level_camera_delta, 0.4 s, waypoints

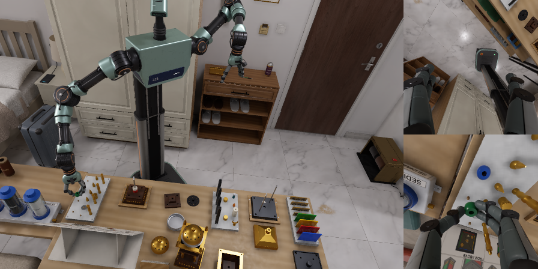R -570 1293 875, 8 98 -17, 90 0 44, 18, tips 0 -18 146, 12 15 146, -12 17 148. L 250 796 1385, 0 100 0, -81 0 -59, 126, tips 0 75 145, 12 -74 147, -12 -74 147. Base. Camera 1377, 6 67 74, 100 -9 0

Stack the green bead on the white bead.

R627404470500500499485t500509497i500496499m500491497 L501500499 B500500500
